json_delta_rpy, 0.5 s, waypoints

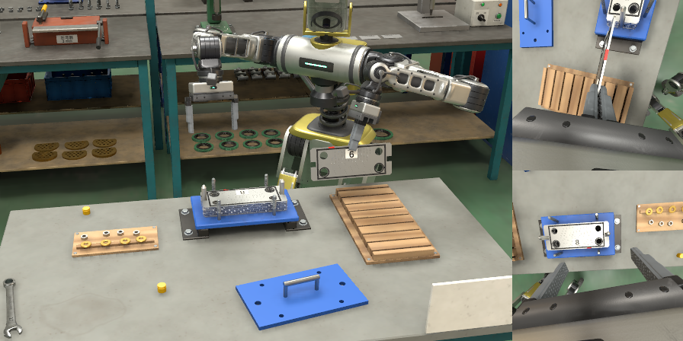R 608 -74 265, 22 17 -96, 74 -67 5, 110. L 416 254 207, 41 -10 -91, -75 -60 -27, 3. Base. Camera 2045 847 1002, -78 -43 -45, -48 88 1

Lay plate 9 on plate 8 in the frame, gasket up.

{"right": {"position": {"x": 0.1, "y": -0.2, "z": -0.4}}, "left": {"position": {"x": 78.4, "y": -131.4, "z": -16.6}, "rotation": {"roll": 22.3, "pitch": -25.4, "yaw": -5.4}, "grip": 0.00}, "base": {"forward": -0.2, "left": 0.0, "turn_left": 0.0}}
